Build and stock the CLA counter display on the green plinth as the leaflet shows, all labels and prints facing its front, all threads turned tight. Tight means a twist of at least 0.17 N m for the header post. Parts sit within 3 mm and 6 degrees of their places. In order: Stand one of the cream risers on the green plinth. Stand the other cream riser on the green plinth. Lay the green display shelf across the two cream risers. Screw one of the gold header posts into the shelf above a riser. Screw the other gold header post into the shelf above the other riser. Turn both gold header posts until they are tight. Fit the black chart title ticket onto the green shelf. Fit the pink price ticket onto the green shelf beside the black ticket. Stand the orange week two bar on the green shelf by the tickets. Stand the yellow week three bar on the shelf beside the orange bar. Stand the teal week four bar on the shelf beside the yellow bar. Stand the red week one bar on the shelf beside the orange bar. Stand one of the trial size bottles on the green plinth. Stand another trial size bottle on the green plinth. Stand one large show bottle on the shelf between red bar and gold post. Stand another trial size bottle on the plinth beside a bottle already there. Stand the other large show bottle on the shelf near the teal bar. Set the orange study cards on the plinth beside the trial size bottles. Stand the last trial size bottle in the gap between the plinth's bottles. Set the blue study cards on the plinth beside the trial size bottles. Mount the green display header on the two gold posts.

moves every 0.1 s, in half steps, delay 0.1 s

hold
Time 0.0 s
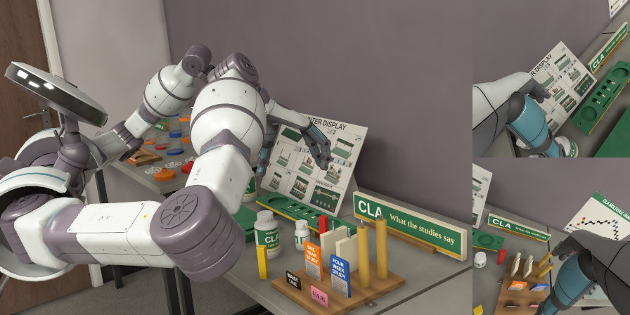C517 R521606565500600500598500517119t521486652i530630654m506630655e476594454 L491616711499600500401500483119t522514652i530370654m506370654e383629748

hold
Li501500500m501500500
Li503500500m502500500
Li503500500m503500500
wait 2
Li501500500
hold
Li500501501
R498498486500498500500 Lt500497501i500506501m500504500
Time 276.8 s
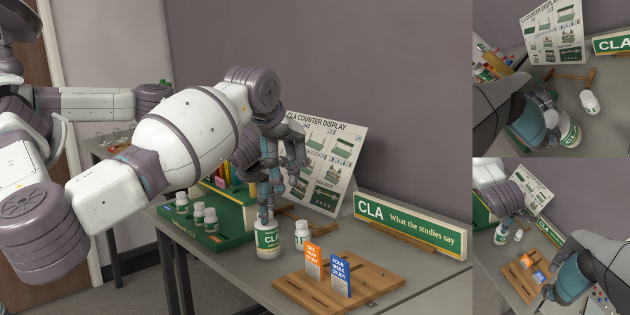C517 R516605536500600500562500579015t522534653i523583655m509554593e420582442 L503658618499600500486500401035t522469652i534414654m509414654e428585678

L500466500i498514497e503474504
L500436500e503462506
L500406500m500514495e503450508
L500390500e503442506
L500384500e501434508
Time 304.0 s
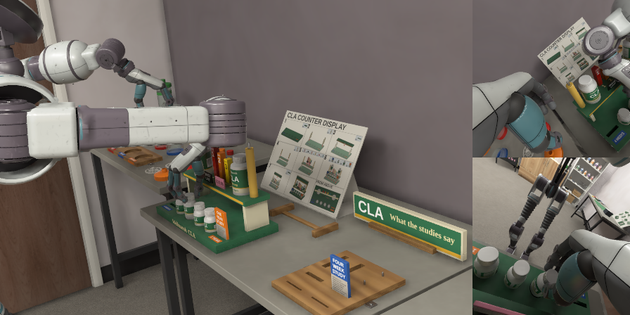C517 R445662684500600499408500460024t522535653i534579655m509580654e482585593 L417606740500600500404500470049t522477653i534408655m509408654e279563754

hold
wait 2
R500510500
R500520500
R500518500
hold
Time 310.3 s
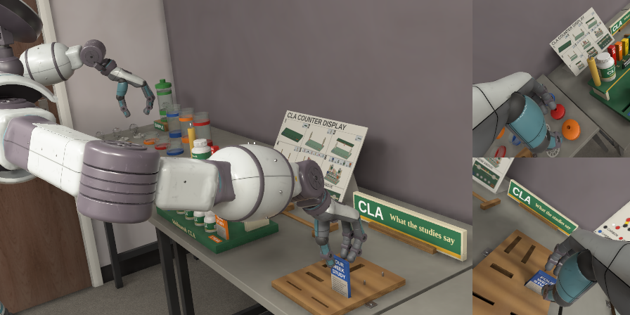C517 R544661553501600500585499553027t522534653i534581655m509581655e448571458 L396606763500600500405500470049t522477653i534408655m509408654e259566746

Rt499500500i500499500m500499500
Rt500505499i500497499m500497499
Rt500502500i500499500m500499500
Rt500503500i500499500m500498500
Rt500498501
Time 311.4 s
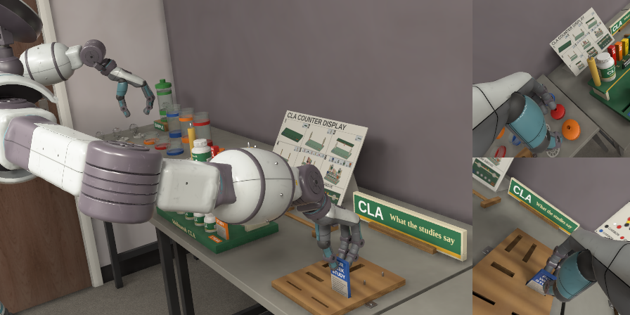C517 R544663553501600500585499553009t522542653i534572655m509570655e448571458 L396606763500600500405500470049t522477653i534408655m509408654e259566746

Rt499499500i500495500m500499500
Ri500495500m500501500
Rt500507498i500498499m500496498
Rt502517495i499496498m499492497
Rt503525492i498493496m499489495
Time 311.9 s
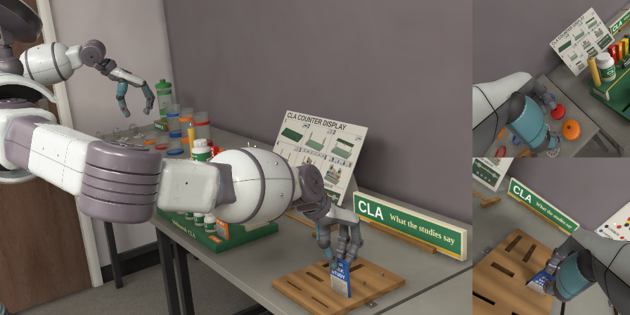C517 R544663553501600500585499553005t522543653i534569654m509568655e448571458 L396606763500600500405500470049t522477653i534408655m509408654e259566746

Rt503524492i498490496m499489495
R500496500t502523492m499488494
R500476500
R498450502m498488494
R490422513
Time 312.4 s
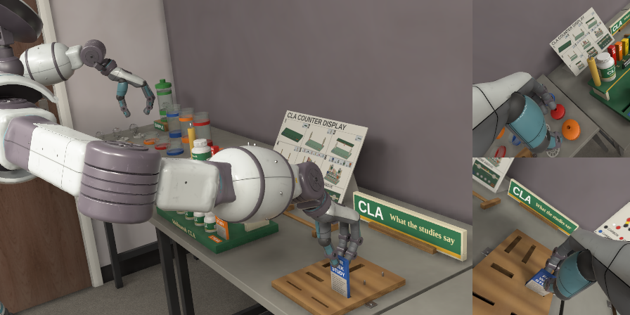C517 R544658553501600500585499553003t522545653i534569654m510568655e447570457 L397606763500600500405500470049t522477653i534408655m509408654e259566746

R478406528
R466408544
R454420561
R446432574
R444440580e524490517
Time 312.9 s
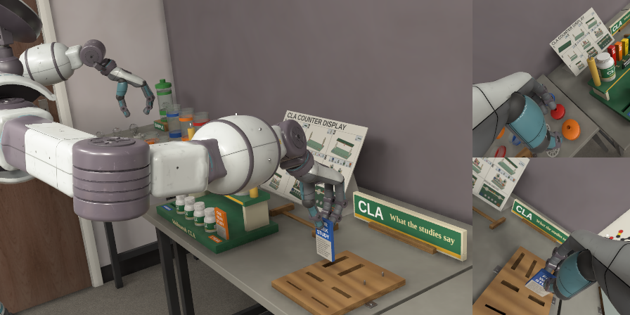C517 R535637565501600500585499553003t522545653i534569654m509568655e447568457 L396606763500600500405500470049t522477653i534408655m509408654e258566746

R439450583e531486524
R437454585
R435462587
R435464589
R434468591
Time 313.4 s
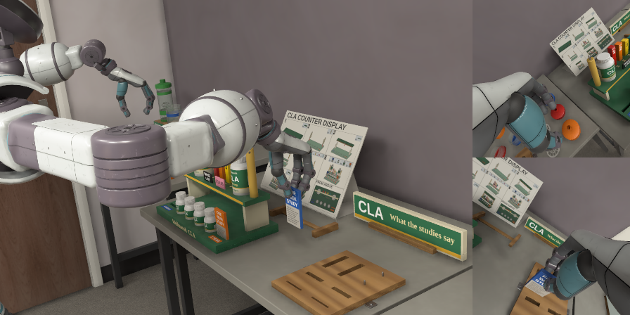C517 R519625587501600500585499552003t522545653i534569654m509568655e455566464 L396606763500600500405500470049t522477653i534408655m509408654e259566746

R434472591
R434476591e553482561
R432478590e554480567
R432478590e555476575
R430482590
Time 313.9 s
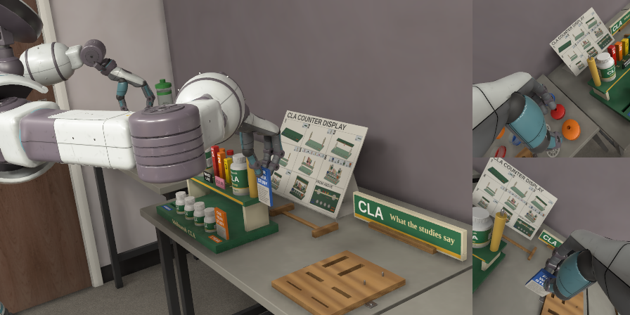C517 R500618613501600500585499552003t522545653i534569654m509568655e469561480 L396606763500600500405500470049t522477653i534408655m509408654e259566746

R432484590
R432486592e554482597
R434488593e551478605
R432488592e547476611
R432490592
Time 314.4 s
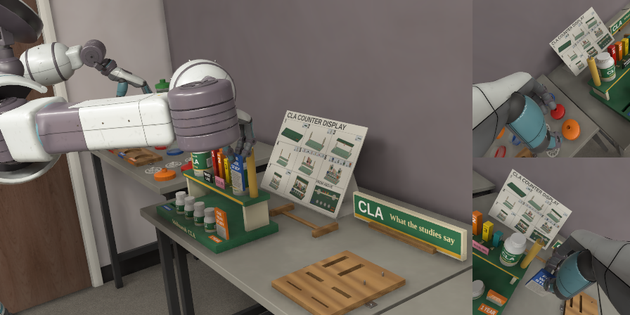C517 R483615636501600500585499552003t522545653i534569654m509568655e482556505 L396606763500600500405500470049t522477653i534408655m509408654e259566746

R430492592
R430496592e533488623
R432496592e524482628
R432498592e518484627
R432498592e510488630
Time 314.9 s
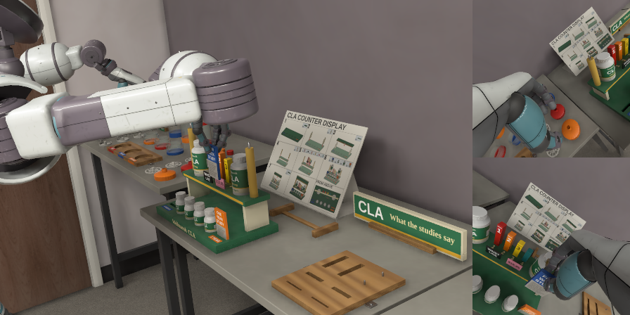C517 R468614658501600500585499552003t522545653i534569654m509568655e490553537 L397606763500600500405500470049t522477653i534408655m509408654e259566746

R430506592e504492631
R432504592e498496627
R432506592e490498628
R432512590e484504625
R432516590e479504620
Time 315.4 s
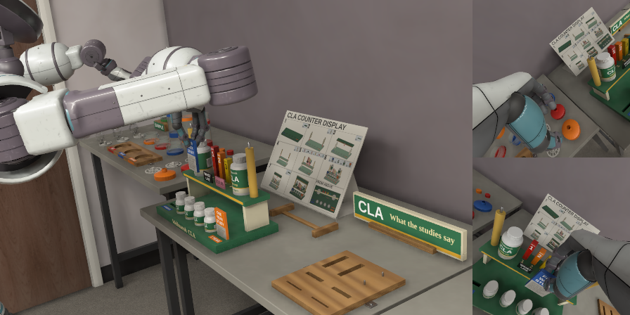C517 R450616682501600499585499552003t522545653i534569654m509568655e489552570 L396606763500600500405500470049t522477653i534408655m509408654e259566746

R432518590e473510618
R432524590e468514615
R435534587t503522492i497489496e464522610
R439544583e461526602
R444558574e463536590
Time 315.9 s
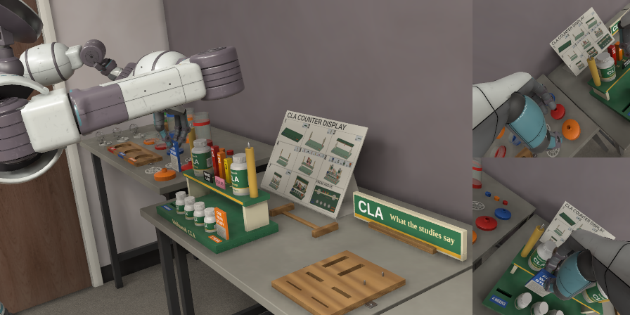C517 R433623704501600499585499552003t522545653i533569654m509568655e480556599 L396606763500600500405500470049t522477653i534408655m509408654e259566746

R459578553e470548567
R476596531e481558542
R490606513e489562521
R498604502e495560509
R502584498e498550502
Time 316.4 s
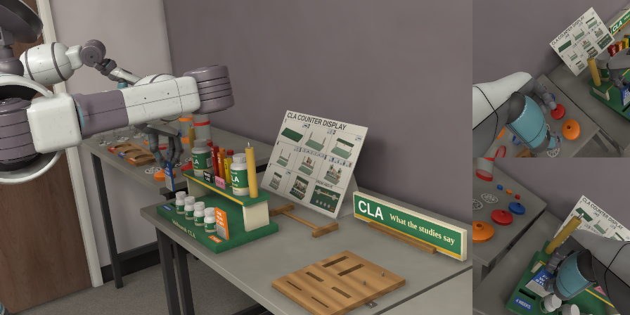C517 R427647713501600499585499553003t522545653i533569654m509568655e475569611 L396606763500600500405500470049t522477653i534408655m509408654e259566746

R502562496e498536500
R500532498
hold
hold
hold
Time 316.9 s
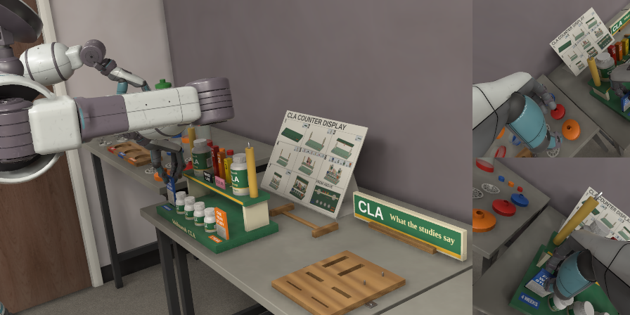C517 R428655713502600500585499553003t522545653i533569654m509568655e475574611 L396606763500600500405500470049t522477653i534408655m509408654e259566746

R502504500500494500500
R504506502502490498500
R502508500
R502508500
R500510500
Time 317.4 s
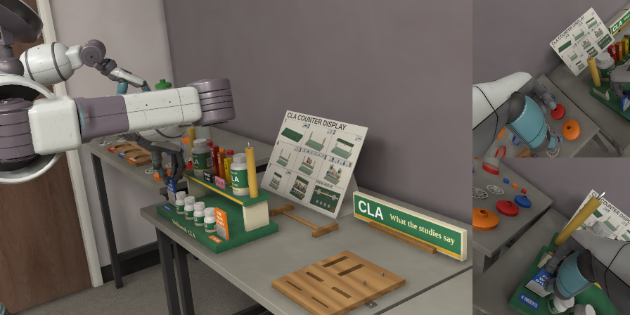C517 R428657713502600501583498556003t522545653i533569654m509568655e475575610 L396606763500600500405500470049t522477653i534408655m509408654e259566746

R500512500
hold
hold
hold
hold
hold
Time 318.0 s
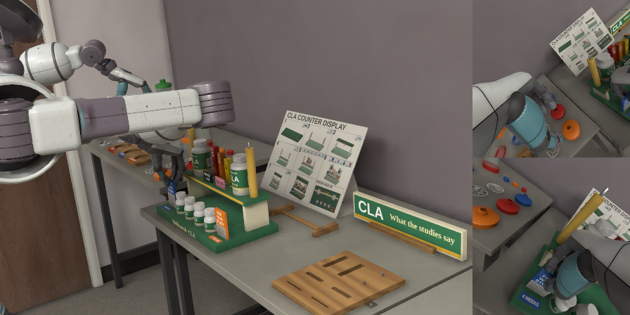C517 R428658713502600501583498556003t522545653i533569654m509568655e475576610 L396606763500600500405500470049t522477653i534408655m509408654e259566746

hold
R500512500
R500522500
R500518500
hold
hold
